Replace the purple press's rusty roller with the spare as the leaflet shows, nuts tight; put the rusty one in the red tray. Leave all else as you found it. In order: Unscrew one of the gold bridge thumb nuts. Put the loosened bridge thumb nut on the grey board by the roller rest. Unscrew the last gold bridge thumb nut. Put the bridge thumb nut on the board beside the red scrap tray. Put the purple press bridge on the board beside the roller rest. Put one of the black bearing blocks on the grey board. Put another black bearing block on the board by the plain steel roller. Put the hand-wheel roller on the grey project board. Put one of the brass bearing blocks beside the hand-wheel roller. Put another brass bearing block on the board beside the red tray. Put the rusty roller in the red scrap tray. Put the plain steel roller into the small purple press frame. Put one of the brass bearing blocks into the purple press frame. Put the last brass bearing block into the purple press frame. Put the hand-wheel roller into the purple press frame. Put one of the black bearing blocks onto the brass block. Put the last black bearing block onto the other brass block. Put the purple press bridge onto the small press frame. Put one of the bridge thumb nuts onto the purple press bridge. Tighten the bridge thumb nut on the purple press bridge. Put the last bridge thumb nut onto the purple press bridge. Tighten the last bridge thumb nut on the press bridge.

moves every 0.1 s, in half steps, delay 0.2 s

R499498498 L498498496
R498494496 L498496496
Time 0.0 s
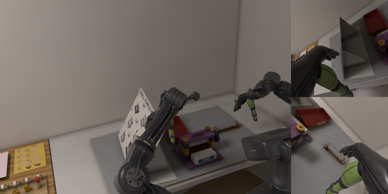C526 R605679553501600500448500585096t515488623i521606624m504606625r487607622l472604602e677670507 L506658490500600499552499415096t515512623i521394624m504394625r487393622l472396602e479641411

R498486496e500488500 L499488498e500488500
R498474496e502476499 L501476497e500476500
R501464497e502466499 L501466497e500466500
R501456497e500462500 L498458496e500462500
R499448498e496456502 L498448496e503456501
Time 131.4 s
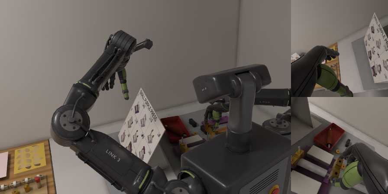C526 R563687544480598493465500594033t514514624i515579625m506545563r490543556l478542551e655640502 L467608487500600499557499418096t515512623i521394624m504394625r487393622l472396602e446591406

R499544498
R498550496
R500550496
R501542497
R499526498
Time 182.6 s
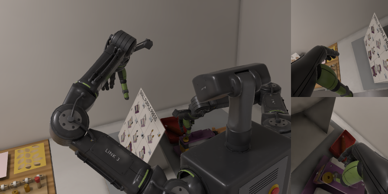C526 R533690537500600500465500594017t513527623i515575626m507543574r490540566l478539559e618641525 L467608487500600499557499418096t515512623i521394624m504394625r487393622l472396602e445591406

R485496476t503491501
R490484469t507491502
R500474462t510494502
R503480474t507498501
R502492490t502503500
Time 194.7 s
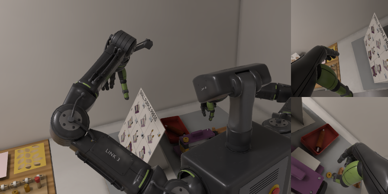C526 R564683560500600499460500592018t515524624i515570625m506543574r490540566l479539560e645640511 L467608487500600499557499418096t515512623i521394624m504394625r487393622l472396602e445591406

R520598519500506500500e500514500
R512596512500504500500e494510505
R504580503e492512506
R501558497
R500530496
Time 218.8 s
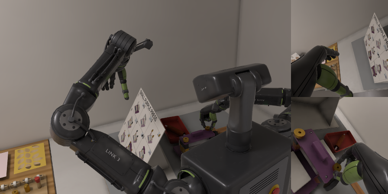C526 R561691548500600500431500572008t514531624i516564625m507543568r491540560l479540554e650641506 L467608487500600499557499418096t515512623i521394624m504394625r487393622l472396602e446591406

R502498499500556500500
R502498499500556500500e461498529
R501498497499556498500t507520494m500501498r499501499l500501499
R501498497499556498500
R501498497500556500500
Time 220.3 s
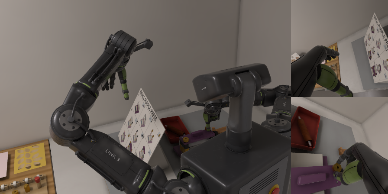C526 R561691548500600500520500598009t513530624i516564625m507545562r490543556l478542551e632643519 L467608487500600499557499418096t515512623i521394624m504394625r487393622l472396602e446591406

Rt499500500i500499500
R501494497t500498500i500502500
Rt501496500i501504500
Rt502492500i500508500m500499503r500499502l500499501
R498496496t502492500i499508500m500499506r500498506l500498505
Rt502496500i499504500m500500507r500498506l500499504
Rm500500506r500499503l501498504
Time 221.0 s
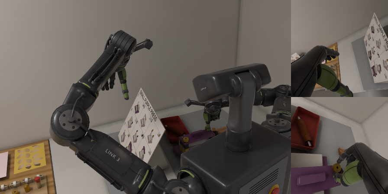C526 R561690548500600500521500598016t513525624i517568625m507545563r490542556l478541551e633643519 L467608487500600499557499418096t515512623i521394624m504394625r487393622l472396602e446591406

R501494497i499499500m500500505r500500505l501499504
R501474497m499499504l501499504
R506452493500498500500t500494500i499506500
R518446481500490500500t500482500i500518500
R529452469500480500500t500471500i500529500m500500501l500500501
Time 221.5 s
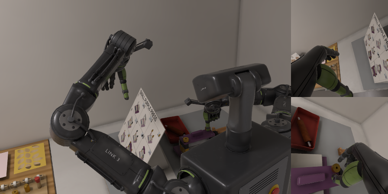C526 R561688548500600500521500598022t515521624i515572625m507544572r490540564l479539558e632642519 L467608487500600499557499418096t515512623i521394624m504394625r487393622l472396602e446591406

R544460457502470499500t500473498i500527498
R552464451502466499500
R555468448500464500500
R553468449500464500500
R551468449500466500500
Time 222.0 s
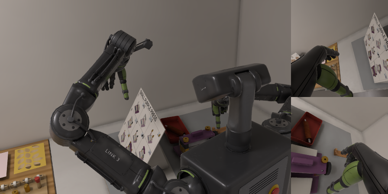C526 R570676539500600501500499600069t515490623i515605624m506544574r490541566l479539560e646639510 L467608487500600499557499418096t515512623i521394624m504394625r487393622l472396602e445591406

R550470450500468500500
R540476459498474501500
R527482472497480499500
R514490487
hold
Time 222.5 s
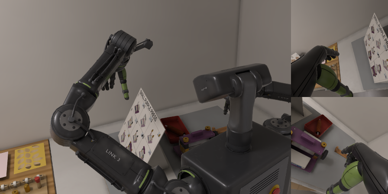C526 R584669527499600501470499595071t515488623i515606624m506544574r490541566l479539560e665638488 L467608487500600499557499418096t515512623i521394624m504394625r487393622l472396602e445591406

R499498498500500500500
hold
hold
hold
hold
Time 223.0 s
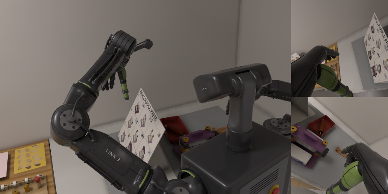C526 R585668525500600500465500594071t515488623i515606624m506544574r490541566l479539560e666639485 L467608487500600499557499418096t515512623i521394624m504394625r487393622l472396602e446591407

hold
hold
hold
hold
hold
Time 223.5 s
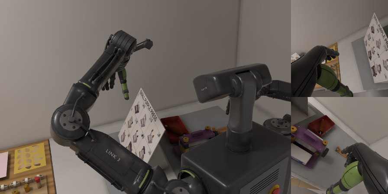C526 R585668525500600500465500594071t515488623i515606624m506544574r490541566l479539560e666639485 L467608487500600499557499418096t515512623i521394624m504394625r487393622l472396602e446591407

hold
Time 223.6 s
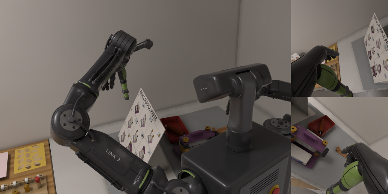C526 R585668525500600500465500594071t515488623i515606624m506544574r490541566l479539560e666639485 L467608487500600499557499418096t515512623i521394624m504394625r487393622l472396602e446591407

hold
hold
hold
hold
hold
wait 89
done
